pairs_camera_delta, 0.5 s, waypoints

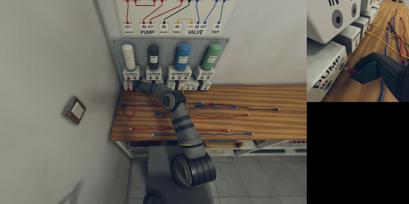R -48 -88 897, -30 8 95, 94 19 28, 9, tips 15 30 103, 19 52 105, 6 52 106. Base. Head 0 52. Camera 1537, 0 -61 -79

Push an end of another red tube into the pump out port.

position x=-2 y=-6 z=+2 rotation rx=+3.8 ry=+1.0 rz=+1.9 grip=-9 thumb thumb_x=+0 thumb_y=+11 thumb_z=-4 index index_x=-1 index_y=-6 index_z=-2 middle middle_x=-1 middle_y=-9 middle_z=-4 | base forward=+0 left=+0 turn_left=+0.0
